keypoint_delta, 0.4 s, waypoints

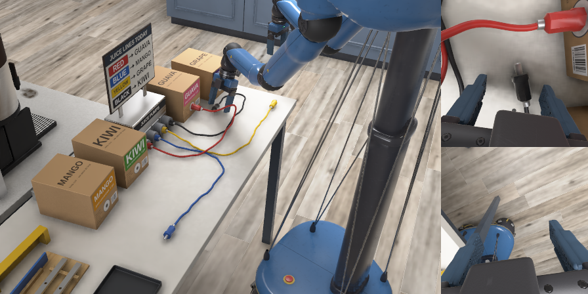R 269 1012 2040, 0 100 0, 63 0 78, 94. L 15 1108 1712, -23 94 -24, -72 0 69, 76. Base. Camera 1133, 1 61 79, 100 -2 0

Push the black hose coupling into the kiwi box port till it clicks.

R501499500 L501508500499499502499500502 B500500500
